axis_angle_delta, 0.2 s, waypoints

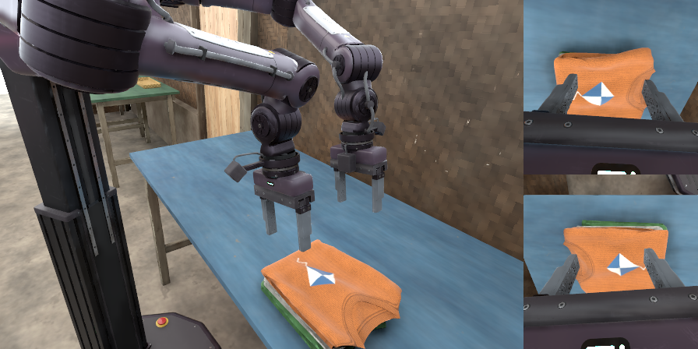R 479 -43 212, 17 -10 -98, -84 51 -20, 82. L 586 134 213, 17 -10 -98, 84 -51 20, 82. Base. Camera 613 -517 568, -33 84 -43, 93 37 1

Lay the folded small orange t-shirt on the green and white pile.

right position: 0.6 -0.6 2.1; rotation: 0.40 0.92 0.00 1.7; gripper: 8.8
left position: 0.9 -0.4 2.1; rotation: 0.50 0.87 -0.01 1.7; gripper: 8.8
base: 0.0 0.0 0.0
